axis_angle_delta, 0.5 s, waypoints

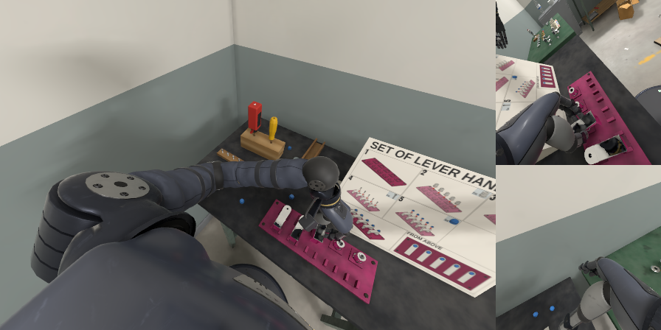R 617 -614 1127, 38 57 -73, 70 -69 -17, 96, tips 15 -12 123, 21 106 124, 4 106 125, -13 107 122, -28 104 102. L 355 -48 964, -1 12 -99, -7 99 12, 21, tips 15 -29 124, 23 -65 125, 6 -64 126, -10 -42 56, -22 -42 51. Base. Head 35 52. Camera 112 42 1458, 50 35 -79, 57 -82 0

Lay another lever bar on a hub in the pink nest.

right position: 0.0 0.0 0.0; index: 0.0 0.0 0.0; ring: 0.0 0.0 0.0
left position: -2.2 -1.2 -1.4; rotation: -0.02 0.06 -1.00 5.4; gripper: 0.6; thumb: 0.2 -2.1 -0.7; index: -0.1 1.0 -0.3; middle: -0.1 1.0 -0.4; ring: 0.0 0.0 0.0; little: 0.0 0.0 0.0
base: 0.0 0.0 0.0
